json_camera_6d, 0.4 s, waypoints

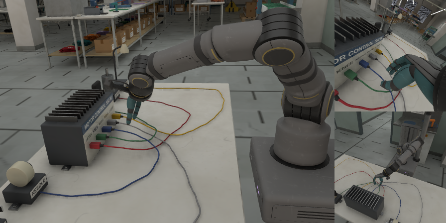R -110 19 895, -28 86 42, 12 -40 91, 29, tips 12 18 104, 18 60 105, 4 59 105. Base. Camera 477, -4 -91 -40
{"arm": {"position": [-0.110, 0.019, 0.895], "rotation": [-0.952, -0.307, -0.008, 0.123, -0.404, 0.906], "gripper": 0.029, "thumb": [0.012, 0.018, 0.104], "index": [0.018, 0.060, 0.105], "middle": [0.004, 0.059, 0.105]}, "base": [0.000, 0.000, 0.000]}

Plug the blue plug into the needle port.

{"arm": {"position": [-0.046, 0.019, 0.858], "rotation": [-0.960, -0.233, -0.156, -0.051, -0.402, 0.914], "gripper": 0.029, "thumb": [0.012, 0.018, 0.104], "index": [0.018, 0.060, 0.105], "middle": [0.004, 0.059, 0.105]}, "base": [0.000, 0.000, 0.000]}
